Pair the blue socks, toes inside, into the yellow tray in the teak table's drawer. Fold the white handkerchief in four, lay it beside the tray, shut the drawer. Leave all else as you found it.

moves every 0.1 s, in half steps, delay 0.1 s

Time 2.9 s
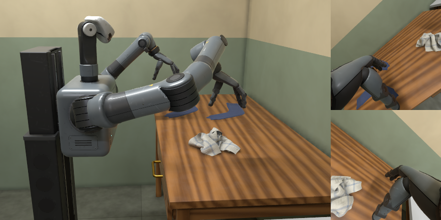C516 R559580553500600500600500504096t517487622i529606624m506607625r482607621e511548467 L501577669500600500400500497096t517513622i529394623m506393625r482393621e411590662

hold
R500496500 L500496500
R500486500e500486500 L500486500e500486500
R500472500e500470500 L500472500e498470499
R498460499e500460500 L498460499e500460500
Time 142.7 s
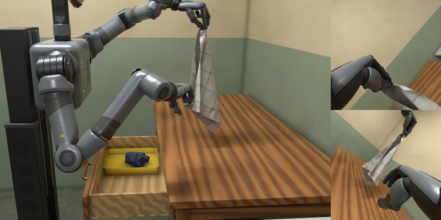C516 R517579540531584545548446569044t517517623i526577625m506577624r487540567e425608489 L540509595550587504414548519000t515463624i524452624m506453625r486457556e450504673

hold
hold
hold
hold
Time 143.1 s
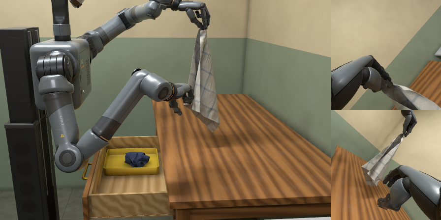C516 R517579540531584545548446569044t517517623i526577625m506577624r487540567e425608489 L540509595550587504414548519000t515463624i524452624m506453625r486457556e450504673

hold
hold
hold
hold
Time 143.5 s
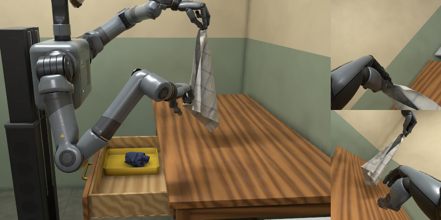C516 R517579540531584545548446569044t517517623i526577625m506577624r487540567e425608489 L540509595550587504414548519000t515463624i524452624m506453625r486457556e450504673

hold
hold
hold
hold
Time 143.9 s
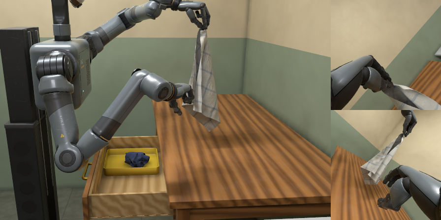C516 R517579540531584545548446569044t517517623i526577625m506577624r487540567e425608489 L540509595550587504414548519000t515463624i524452624m506453625r486457556e450504673

hold
hold
hold
hold
hold
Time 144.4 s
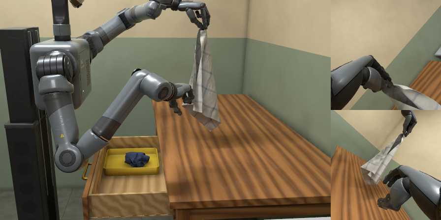C516 R517579540531584545548446569044t517517623i526577625m506577624r487540567e425608489 L540509595550587504414548519000t515463624i524452624m506453625r486457556e450504673

hold
hold
hold
hold
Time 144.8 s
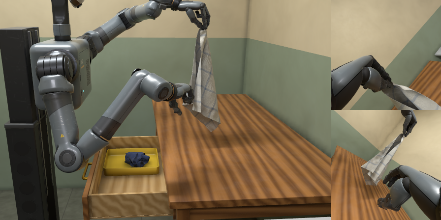C516 R517579540531584545548446569044t517517623i526577625m506577624r487540567e425608489 L540509595550587504414548519000t515463624i524452624m506453625r486457556e450504673

hold
hold
hold
R517504519505506516500t500503500i500497500m500497500e523500515
R534508540512512535500t500506500r500500499
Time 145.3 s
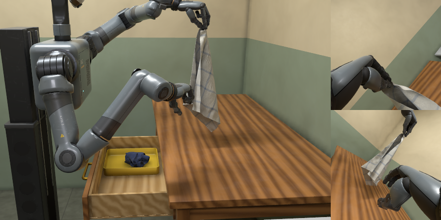C516 R518580540530584545550446568044t517517623i526577625m506577624r487540567e428608490 L540509595550587504414548519000t515463624i524452624m506453625r486457556e450504673

R540510546514514541500t500502500i500498500m500498500r500500501
R540510546512514539500t500505500i500497500m500498500r500500499
R540510544512514539500t500499500i500499500m500499500r500500501
R538510544514516539500i500501500
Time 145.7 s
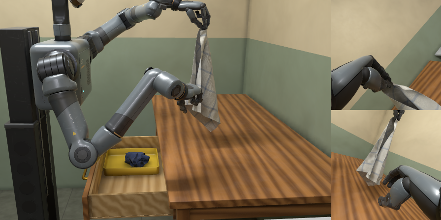C516 R526582551509585552571458557036t517521623i526573625m506574624r487540566e439606496 L540509595550587504414548519000t515463624i524452624m506453625r486457556e450504673

R538510544514516539500i500501500
R538512544512514539500
R538512544512514539500
R538512546514516539500e537480516
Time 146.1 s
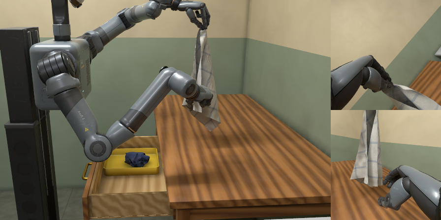C516 R534584561489579560587478545038t517520623i526574625m506574624r487540567e448603503 L540509595550587504414548519000t515463624i524452624m506453625r486457556e450504673

R538512544514516539500e535478512
R536512538512514535500
R521506523507508520500
hold
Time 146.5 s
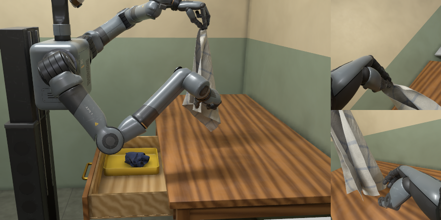C516 R541587570475567569594500535038t517520623i526574625m506574624r487540567e455599507 L540509595550587504414548519000t515463624i524452624m506453625r486457556e450504673

R498500500500502500500
hold
hold
hold
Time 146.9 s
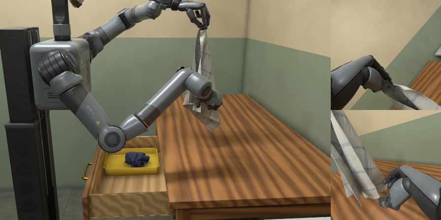C516 R541587571475567570594500534038t517520623i526574625m506574624r487540567e455599507 L540509595550587504414548519000t515463624i524452624m506453625r486457556e450504673

hold
hold
hold
hold
